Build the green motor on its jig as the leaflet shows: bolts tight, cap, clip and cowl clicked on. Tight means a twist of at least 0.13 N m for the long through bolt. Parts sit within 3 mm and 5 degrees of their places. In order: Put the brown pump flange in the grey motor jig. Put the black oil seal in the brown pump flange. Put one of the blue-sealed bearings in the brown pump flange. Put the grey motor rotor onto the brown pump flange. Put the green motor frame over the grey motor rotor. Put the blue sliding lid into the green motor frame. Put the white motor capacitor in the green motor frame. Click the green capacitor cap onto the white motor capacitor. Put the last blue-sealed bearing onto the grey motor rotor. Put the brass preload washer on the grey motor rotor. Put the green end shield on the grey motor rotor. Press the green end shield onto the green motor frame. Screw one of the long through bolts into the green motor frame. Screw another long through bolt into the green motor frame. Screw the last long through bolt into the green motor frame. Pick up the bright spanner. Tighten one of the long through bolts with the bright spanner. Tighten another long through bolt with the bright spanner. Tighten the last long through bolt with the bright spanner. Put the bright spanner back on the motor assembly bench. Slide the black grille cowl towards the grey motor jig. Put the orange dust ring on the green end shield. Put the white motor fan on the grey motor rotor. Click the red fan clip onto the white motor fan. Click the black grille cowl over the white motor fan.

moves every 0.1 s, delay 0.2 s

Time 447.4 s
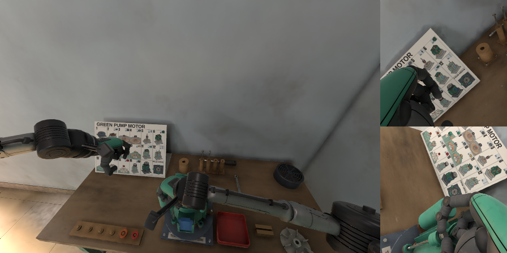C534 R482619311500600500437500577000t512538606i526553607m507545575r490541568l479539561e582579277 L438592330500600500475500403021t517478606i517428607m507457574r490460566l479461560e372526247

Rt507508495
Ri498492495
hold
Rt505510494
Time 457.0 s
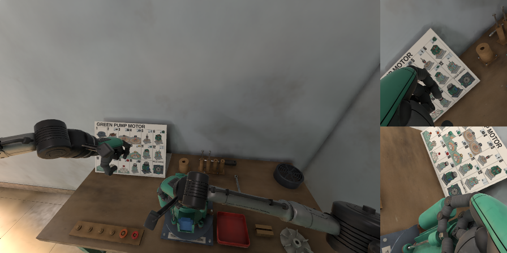C534 R482619311500600500437500577000t511538606i524555607m507545576r490541569l479539562e582579277 L438592330500600500475500403021t517478606i517428607m507457574r490460566l479461560e372526247

Ri498492495
Rt506509494i497492494
hold
Rt506510494
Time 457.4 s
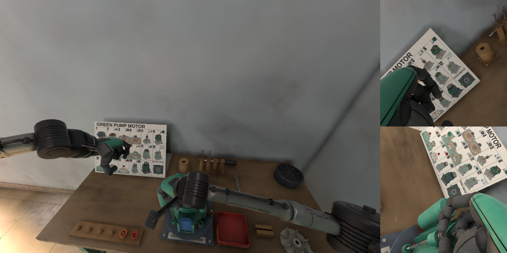C534 R482619311500600500437500577000t515537606i524555607m507545576r490541569l479539562e582579277 L438592330500600500475500403021t517478606i517428607m507457574r490460566l479461560e372526247

Ri498491495
hold
Rt502499499i498502500
Rt501497499i499505500
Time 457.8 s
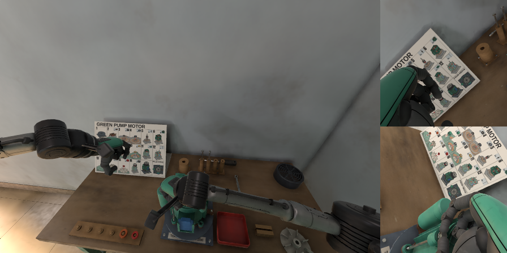C534 R482619311500600500437500577000t518536606i520556607m507545576r490541569l479539562e582579277 L438593330500600500475500403021t517478606i517428607m507457574r490460566l479461560e372526247

Ri499506500
Rt498498499i502504500
Rt493500500i506500500
Rt490501500i508497500
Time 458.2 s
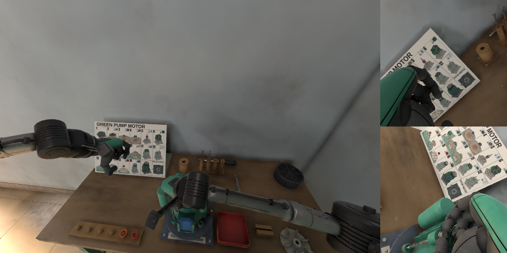C534 R482619311500600500437500578004t519533605i518560607m507545576r490541569l479539562e582579277 L438592330500600500475500403021t517478606i517428607m507457574r490460566l479461560e372526247

Rt491502501i507496500
Rt497503500i503495499
Rt502508498i497492497
Rt506512496i494489495
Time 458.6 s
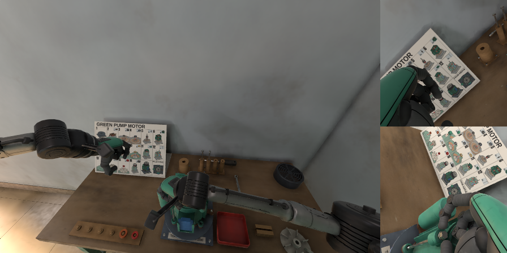C534 R482619311500600500437500577003t510534606i527558607m507545576r490541569l479539562e582579277 L438592330500600500475500403021t517478606i517428607m507457574r490460566l479461560e372526247

Rt507509497i495491496
hold
Rt507508496
Rt506508495i495491494
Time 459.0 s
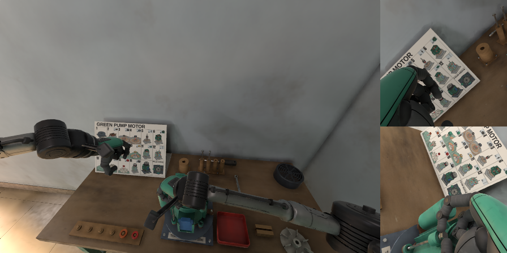C534 R482619311500600500437500577000t512537606i526555607m507545576r490541569l479539562e582579277 L438592330500600500475500403021t517478606i517428607m507457574r490460566l479461560e372526247

Rt506509494
hold
Rt506510493
hold
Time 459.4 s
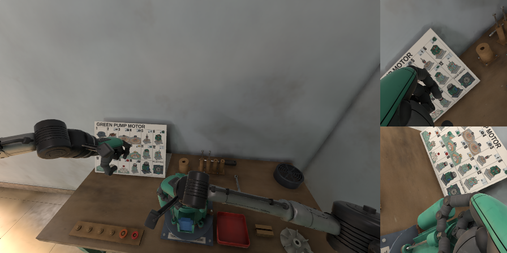C534 R482619311500600500437500578000t515536606i527554607m507545576r490541569l479539562e582579276 L438593330500600500475500403021t517478606i517428607m507457574r490460566l479461560e372526247

Ri494492495
Rt503499499i492502500
Rt503498499i493505500
Rt502497499i497505500
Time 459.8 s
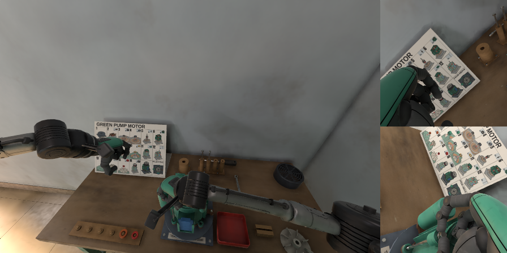C534 R482619311500600500437500577000t517536606i523556607m507545576r490541569l479539562e582579276 L438593330500600500475500403021t517478606i517428607m507457574r490460566l479461560e372526247

Rt500498500i500504500
Rt495499500i504502500
R500499500t491501500i508499500
Rt490502500i509496500
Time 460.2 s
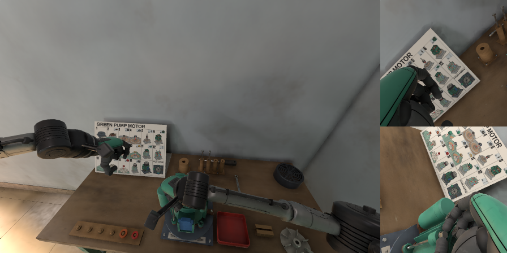C534 R482619311500600500437500578005t519533605i518561607m507545576r490541569l479539562e582579277 L438592330500600500475500403021t517478606i517428607m507457574r490460566l479461560e372526247

Rt494503500i505495499
Rt500506499i499493498
Rt504510497i494490496
Rt507511496i494489495
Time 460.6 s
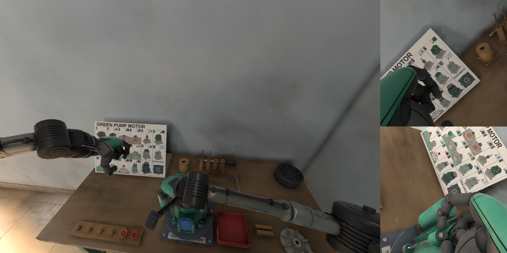C534 R482619311500600500437500577002t510534606i528558607m507545576r490541569l479539562e582579277 L438592330500600500475500403021t517478606i517428607m507457574r490460566l479461560e372526247

Rt508508497i495491496
Ri495491495
Rt507509495i494491494
Rt506509494
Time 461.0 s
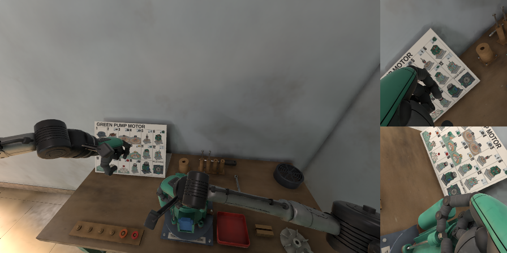C534 R482619311500600500437500577000t512537607i526555608m507545576r490541569l479539562e582579277 L438592330500600500475500403021t517478606i517428607m507457574r490460566l479461560e372526247

Rt506510494
Rt505511493i499490493
hold
Rt505512493
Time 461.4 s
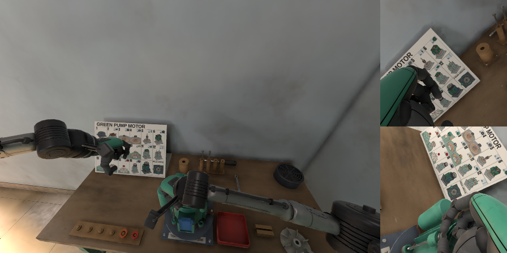C534 R482619311500600500437500577001t516535607i520557609m507545576r490541569l479539562e582579277 L438593330500600500475500403021t517478606i517428607m507457574r490460566l479461560e373526247

hold
Rt501500499i498501499
Rt500498499i497504499
Ri498504499
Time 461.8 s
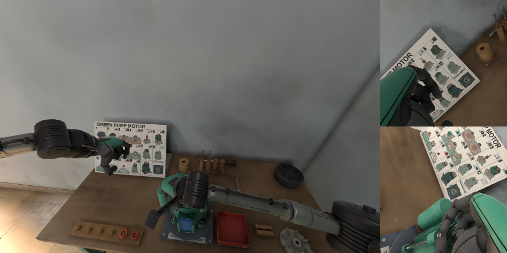C534 R482619311500600500437500578001t519535606i521557608m507545576r490541569l479539562e582579277 L438593330500600500475500403021t517478606i517428607m507457574r490460566l479461560e372526247

Rt496498500i502503500
Rt492500500i507500500
Rt490501500i509497500
Rt492502500i506496500
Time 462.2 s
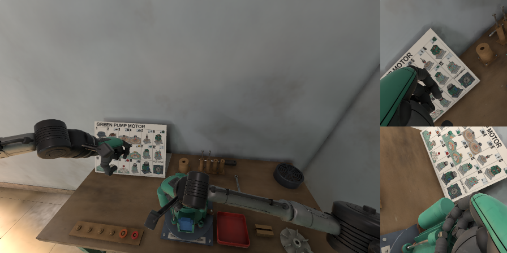C534 R482619311500600500437500578005t518533605i519561607m507545576r490541569l479539562e582579277 L438592330500600500475500403021t517478606i517428607m507457574r490460566l479461560e372526247

Rt497504499i501494499
Rt503509498i496491497
Rt506512496i494489495
Rt508508497
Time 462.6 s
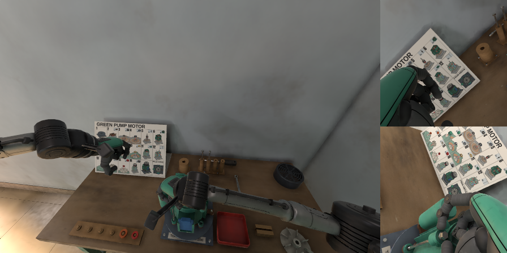C534 R482619311500600500437500578000t510535606i527556607m507545576r490541569l479539562e582579277 L438592330500600500475500403021t517478606i517428607m507457574r490460566l479461560e372526247

hold
Rt507509495
hold
Rt505510494i496490493
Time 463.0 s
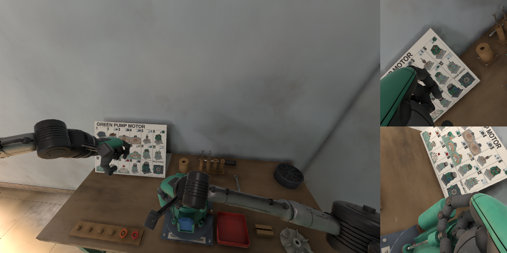C534 R482619311500600500437500577000t513536607i525556608m507545576r490541569l479539562e582579277 L438592330500600500475500403021t517478606i517428607m507457574r490460566l479461560e372526247

Rt506510494
Rt506511493
hold
Ri494491494
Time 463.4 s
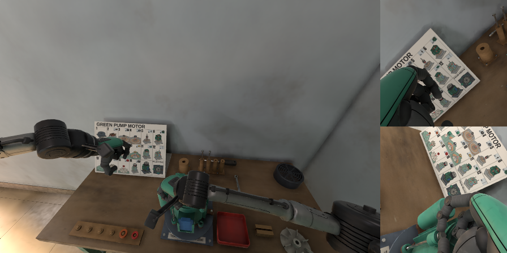C534 R482619311500600500437500578000t516535607i526555608m507545576r490541569l479539562e582579277 L438593330500600500475500403021t517478606i517428607m507457574r490460566l479461560e372526247

Rt502499499i492502500
Ri494504499
Rt500497499i498504499
Rt498498499i501503499
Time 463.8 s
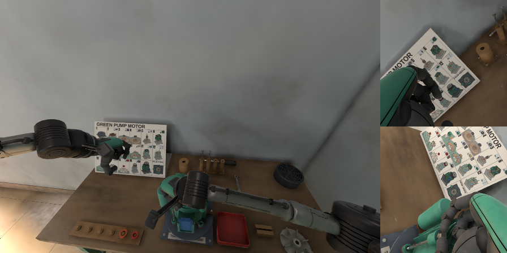C534 R482619311500600500437500578002t519535606i519558608m507545576r490541569l479539562e582579277 L438593330500600500475500403021t517478606i517428607m507457574r490460566l479461560e372526247

R500499500t494499500i505501500
Rt491501500i508498500
Rt491502500i508497500
Rt496503500i504495500
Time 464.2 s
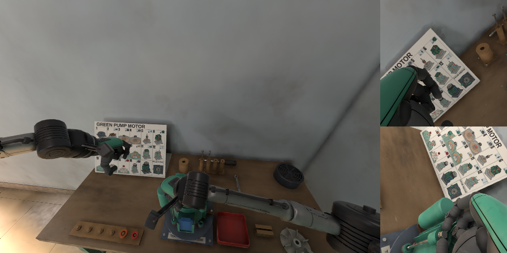C534 R482619311500600500437500578005t516533605i520561607m507545576r490541569l479539562e582579277 L438592330500600500475500403021t517478606i517428607m507457574r490460566l479461560e372526247

Rt501507499i498493498
Rt506511497i494489495
Rt507511496i494490495
Rt508507497
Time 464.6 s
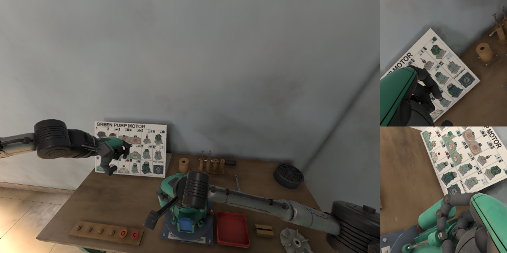C534 R482619311500600500437500578000t510538605i526554607m507545576r490541569l479539562e582579277 L438592330500600500475500403021t517478606i517428607m507457574r490460566l479461560e372526247

Ri497492495
Rt507508495
Ri498491494
Rt505509495i495491494
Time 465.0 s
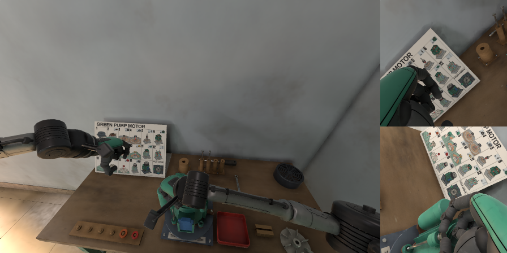C534 R482619311500600500437500578000t514537606i525555608m507545576r490541569l479539562e582579277 L438593330500600500475500403021t517478606i517428607m507457574r490460566l479461560e372526247

Rt506509494
Ri498491494
Rt505511494
hold
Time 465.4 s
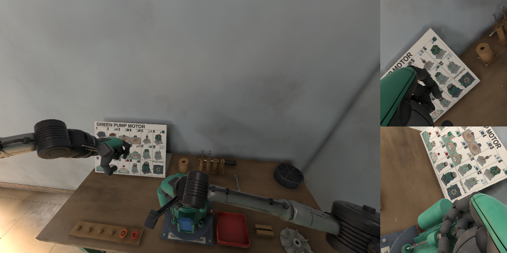C534 R482619311500600500437500578000t517536606i519556608m507545576r490541569l479539562e582579277 L438593330500600500475500403021t517478606i517428607m507457574r490460566l479461560e372526247

Rt502499499i500503499
Rt502497499i500506499
Rt500497500i500505500
Rt496498500i503503500
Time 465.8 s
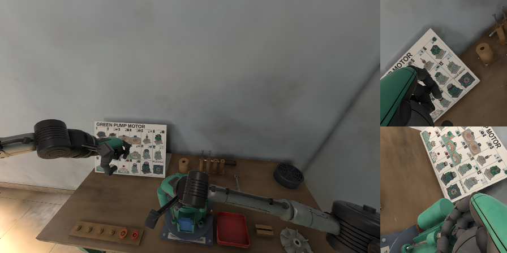C534 R482619311500600500437500578001t519535605i519557607m507545576r490541569l479539562e581579277 L438592330500600500475500403021t517478606i517428607m507457574r490460566l479461560e372526247

Rt492500500i507499500
Rt490501500i509497500
Rt493502500i506496500
Rt499505500i500494499
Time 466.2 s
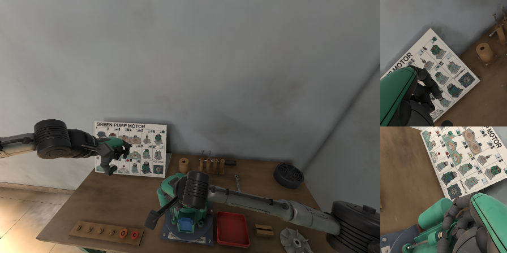C534 R482619311500600500437500578004t513533605i524561607m507545576r490541569l479539562e582579277 L438592330500600500475500403021t517478606i517428607m507457574r490460566l479461560e372526247

Rt504509498i495490497
Rt507511496i494488495
Rt507507497i495492496
Rt508508497i495492495
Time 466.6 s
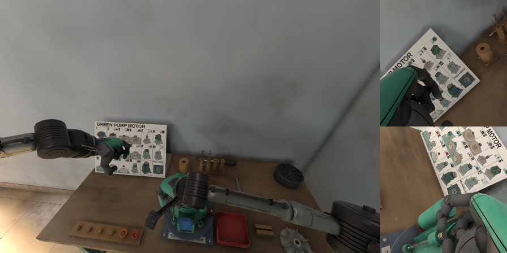C534 R482619311500600500437500578000t510538605i526554607m507545576r490541569l479539562e582579277 L438592330500600500475500403021t517478606i517428607m507457574r490460566l479461560e372526247

Rt508508496
Rt506509495i497492494
Rt506509494i495492494
hold
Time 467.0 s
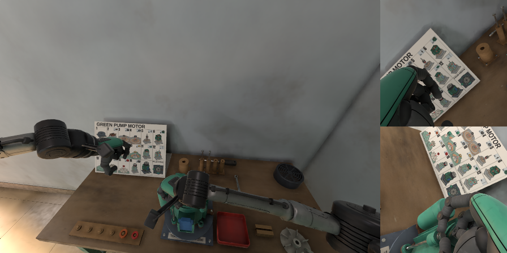C534 R482619311500600500437500578000t514537607i526554608m507545576r490541569l479539562e582579277 L438593330500600500475500403021t517478606i517428607m507457574r490460566l479461560e372526247

hold
Rt505510494
hold
Rt502498500i496502500
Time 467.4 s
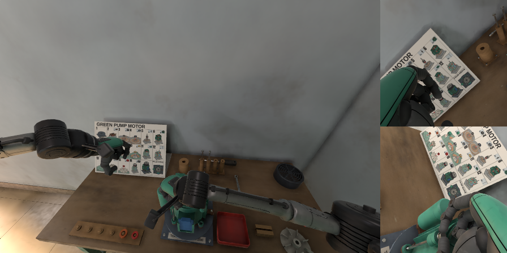C534 R482619311500600500437500578000t516536606i522556608m507545576r490541569l479539562e582579277 L438593330500600500475500403021t517478606i517428607m507457574r490460566l479461560e372526247

Rt502497499i495505499
Rt502496500i497506500
Rt498498500i501504500
Rt494500500i506500500
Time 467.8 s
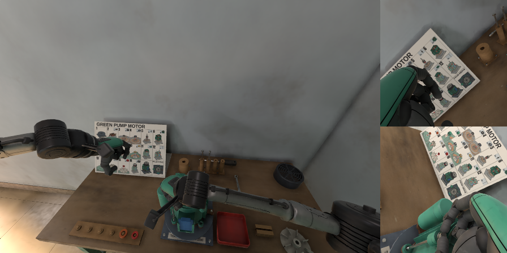C534 R482619311500600500437500577002t518535605i519558607m507545576r490541569l479539562e582579277 L438592330500600500475500403021t517478606i517428607m507457574r490460566l479461560e372526247

Rt490501500i508497500
Rt491502500i507496500
Rt496503500i503495499
Rt502507498i497492497
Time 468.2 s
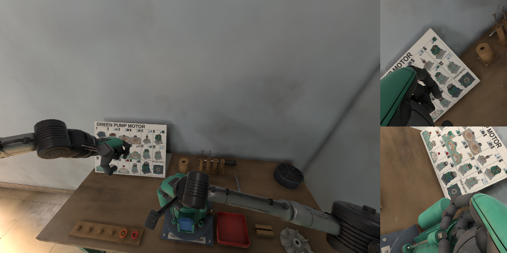C534 R482619311500600500437500578003t511534605i526560608m507545576r490541569l479539562e582579277 L438592330500600500475500403021t517478606i517428607m507457574r490460566l479461560e372526247

Rt506511497i494489495
Rt508508498
hold
Rt507508496
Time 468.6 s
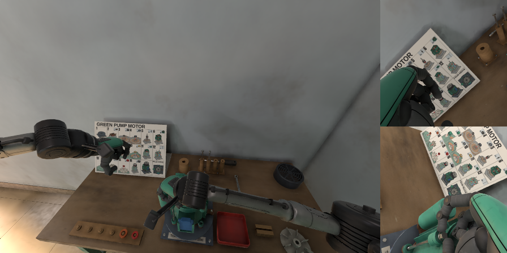C534 R482619311500600500437500577000t510538605i526554607m507545576r490541569l479539562e582579277 L438592330500600500475500403021t517478606i517428607m507457574r490460566l479461560e372526247

Rt507508495i495492494
hold
Rt506508495
hold
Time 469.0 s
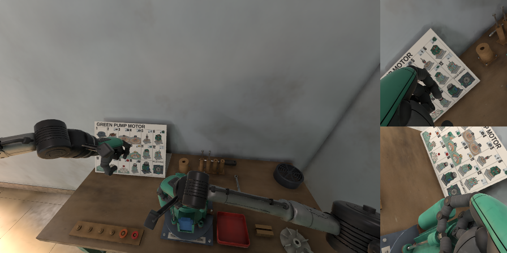C534 R482619311500600500437500577000t515537605i524556608m507545576r490541569l479539562e581579277 L438592330500600500475500403021t517478606i517428607m507457574r490460566l479461560e372526248

Rt505509495i499491494
hold
Rt500498500i497501499
Ri498503499
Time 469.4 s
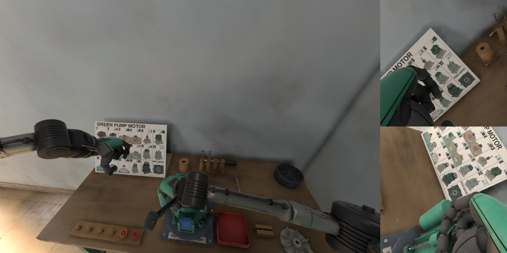C534 R482619311500600500437500577000t519536605i521556608m507545576r490541569l479539562e581579277 L438593330500600500475500403021t517478606i517428607m507457574r490460566l479461560e373526247

Rt498496500i498505499
Rt497497500i500504500
Rt495499500i504502500
Rt491501500i508499500
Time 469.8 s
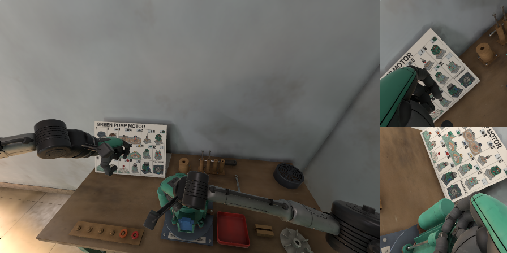C534 R482619311500600500437500578004t519533605i518560607m507545576r490541569l479539562e582579277 L438592330500600500475500403021t517478606i517428607m507457574r490460566l479461560e372526247

Rt491502500i509496500
Rt494503500i505495500
Rt500506499i499493498
Rt505510497i494490496
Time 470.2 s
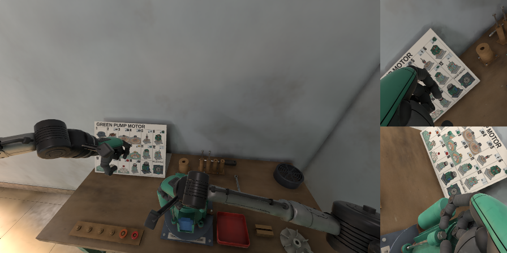C534 R482619311500600500437500577003t510534605i527559607m507545576r490541569l479539562e582579277 L438592330500600500475500403021t517478606i517428607m507457574r490460566l479461560e372526247

Rt507511496i494489495
Rt508507497i496492496
Ri496492495
Ri495492494
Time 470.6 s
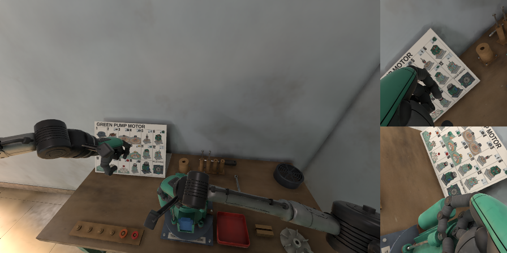C534 R482619311500600500437500578000t510538605i525554607m507545576r490541569l479539562e582579277 L438592330500600500475500403021t517478606i517428607m507457574r490460566l479461560e372526247

Rt507508495
Rt507509494
Ri500491494
Rt506510494
